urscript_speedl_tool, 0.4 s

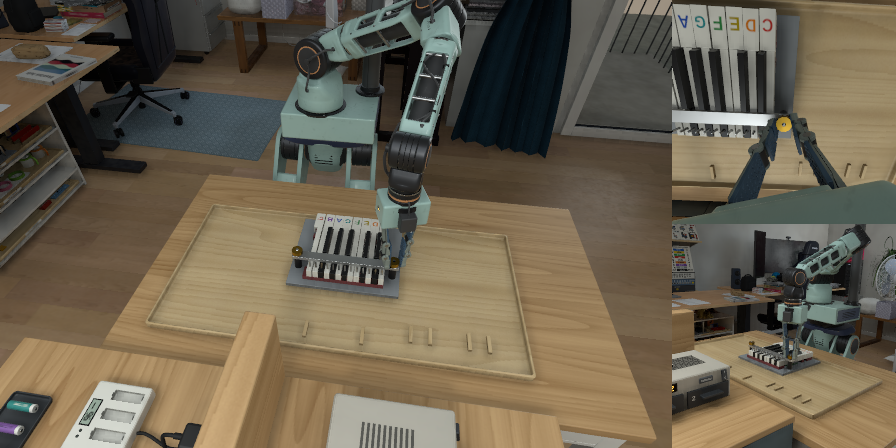R 135 697 647, 0 100 1, 99 0 16, 23. Base. Camera 779, 0 68 74, 100 0 0

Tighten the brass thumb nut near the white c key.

speedl(in_tool([0.000, -0.003, 0.002, 0.00, -0.03, -0.71]), a=5)
rq_move(255)
set_base([0.000, 0.000, 0.000])
